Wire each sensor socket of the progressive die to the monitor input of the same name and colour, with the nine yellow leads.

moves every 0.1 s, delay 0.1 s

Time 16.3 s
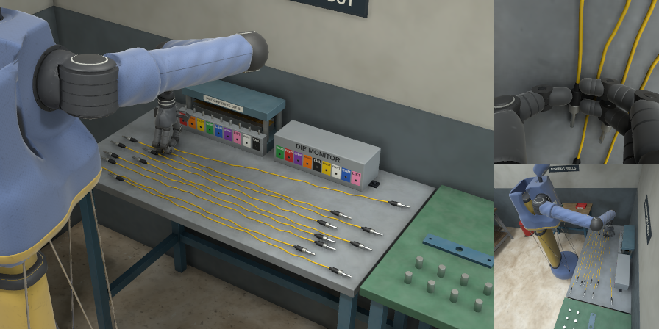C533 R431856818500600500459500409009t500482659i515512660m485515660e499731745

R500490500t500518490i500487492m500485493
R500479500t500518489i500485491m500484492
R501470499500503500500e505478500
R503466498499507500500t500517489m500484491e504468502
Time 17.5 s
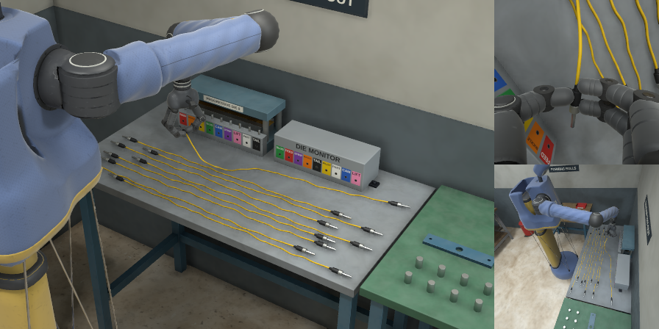C533 R446840817499600495407498463005t500485657i515510659m485513659e506713741

R522498498498534499500e508499492
R522500497498535499500e510508489
R522505497498533499500
R521509498498531499500
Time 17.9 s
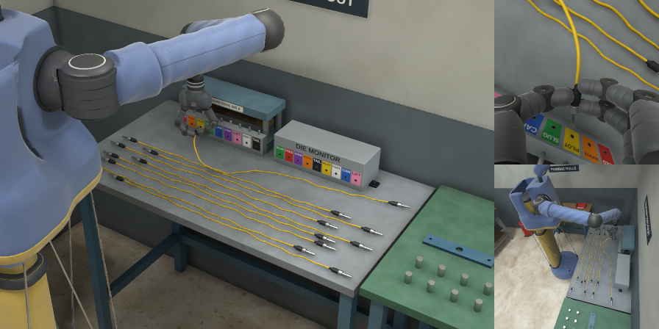C533 R456840816497600493401498516005t500485657i515510659m485513659e510712737

R513516497498523499500
R508516498500514499500
R502511499500506499500
R500505500500502499500
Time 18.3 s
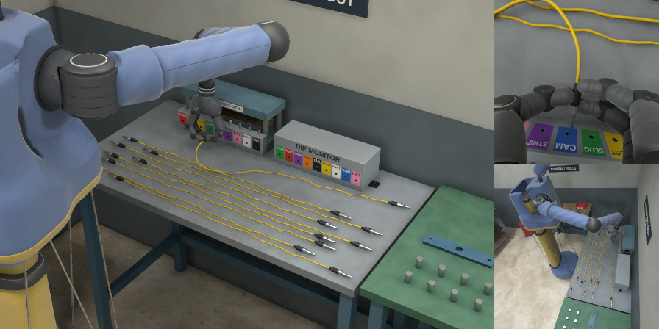C533 R464847815495600492414500550004t500485658i515510659m485513659e513719733

hold
R499500499
hold
hold
